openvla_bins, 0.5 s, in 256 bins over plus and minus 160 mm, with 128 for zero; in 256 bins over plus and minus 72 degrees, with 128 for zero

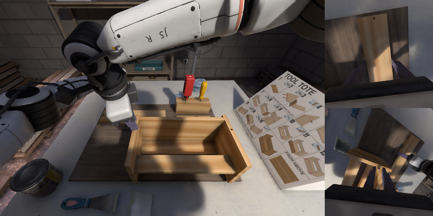R -97 49 409, 5 54 84, -30 -79 53, 22. L -191 44 695, 0 73 68, 0 -68 73, 90. Base. Head 0 43. Camera 531, 0 -73 -68

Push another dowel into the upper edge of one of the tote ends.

128 142 126 129 140 154 44 128 128 128 128 128 128 158 128 128 128 128 128
